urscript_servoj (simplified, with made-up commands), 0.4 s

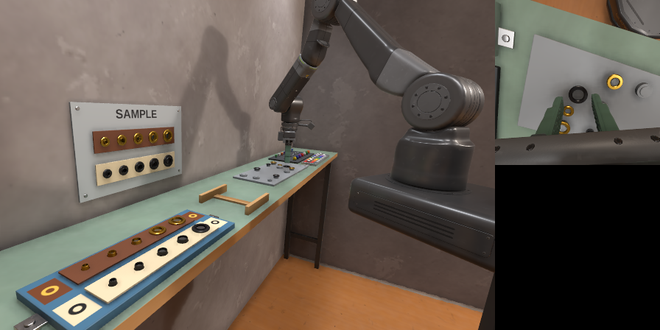R joints -2 56 80 0 45 -50, 609 -44 42, 0 0 -100, -79 62 0, 39. Torso joints 494. Base. Camera -217 654 244, 83 -51 -22, -51 -86 5
servoj([-0.0393, 0.9729, 1.3880, -0.0008, 0.7779, -0.8640])
rq_move(165)
set_torso([0.494])
set_base([0.000, 0.000, 0.0000])

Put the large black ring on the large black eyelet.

servoj([-0.0419, 0.9716, 1.3902, -0.0009, 0.7770, -0.8609])
rq_move(163)
set_base([0.000, 0.000, 0.0001])
